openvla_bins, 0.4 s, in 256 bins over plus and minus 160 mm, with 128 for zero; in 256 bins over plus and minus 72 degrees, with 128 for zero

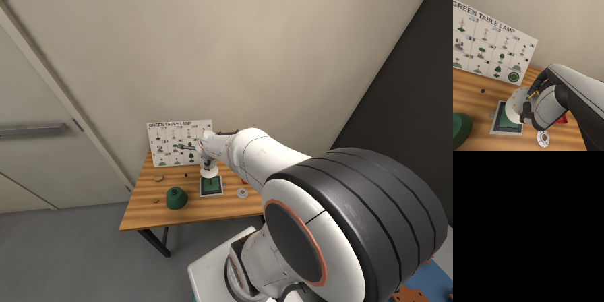R -92 62 788, -15 69 71, 17 -69 71, 8, tips 25 46 154, 25 86 157, 9 64 89, -14 61 79, -31 60 72. Camera 797, 0 -73 -68

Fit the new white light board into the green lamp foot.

128 147 146 128 128 128 0 128 129 127 128 128 128 128 128 128 128 128 128 128 128 128
